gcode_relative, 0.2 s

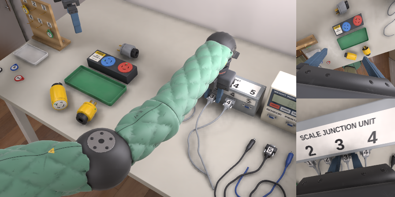R 1027 -5 847, -1 0 -100, 59 -81 -1, 31. L 668 296 1068, 0 0 -100, 0 -100 0, 110. Camera 608 -632 1659, 20 64 -74, 94 -35 -5

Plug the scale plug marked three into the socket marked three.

T1 G91 G1 X2.9 Y1.8 Z0.2 A0.0 B0.0 C0.0 S21.4
T2 G91 G1 X0.3 Y0.3 Z-0.1
